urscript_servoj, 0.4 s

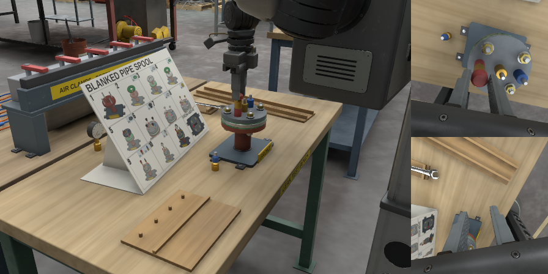R joints 132 47 -124 126 -73 21 33, 426 -330 318, 0 0 -100, -75 -66 0, 32. L joints 104 -5 -106 116 -68 5 40, 365 -13 193, 0 0 -100, 16 -99 0, 27. Torso joints 813. Base. Camera -185 849 541, 55 -72 -42, -79 -61 0
servoj([2.3058, 0.8250, -2.1577, 2.2060, -1.2748, 0.3747, 0.5729]) # right
rq_move(180) # right
servoj([1.8204, -0.0931, -1.8558, 2.0295, -1.1872, 0.0903, 0.6909]) # left
rq_move(192) # left
set_torso([0.813])
set_base([0.000, 0.000, 0.0000])

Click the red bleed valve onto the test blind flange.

servoj([2.3058, 0.8255, -2.1576, 2.2076, -1.2746, 0.3741, 0.5740]) # right
servoj([1.8253, -0.0925, -1.8504, 2.0314, -1.1895, 0.0965, 0.6936]) # left
rq_move(202) # left
